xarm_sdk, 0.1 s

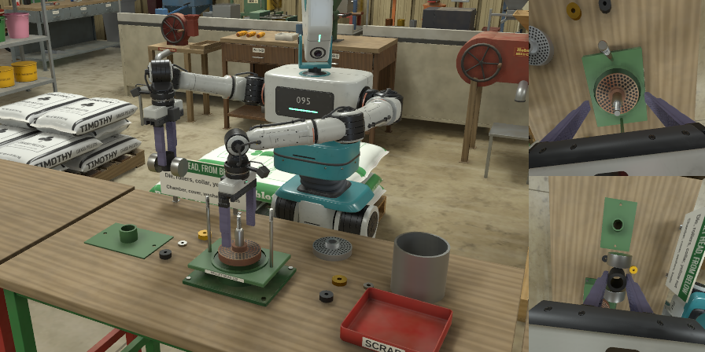R 515 -261 297, 0 0 -100, -100 -6 0, 40. L 559 11 146, 0 0 -100, 100 6 0, 128. Base. Camera 1768 793 879, -80 -47 -37, -50 87 -1
right.set_servo_cartesian([515.3, -260.6, 297.4, -180.0, 0.1, -86.8])
right.set_gripper_position(264)
left.set_servo_cartesian([559.0, 10.5, 146.2, -179.7, 0.2, 93.4])
left.set_gripper_position(850)
base.move(0.0, 0.0, 0.0)

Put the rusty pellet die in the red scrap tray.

right.set_servo_cartesian([514.7, -259.5, 302.5, -179.9, -0.1, -86.8])
right.set_gripper_position(197)
left.set_servo_cartesian([558.7, 12.0, 112.0, -180.0, 0.4, 93.4])
base.move(0.0, -0.1, 0.0)
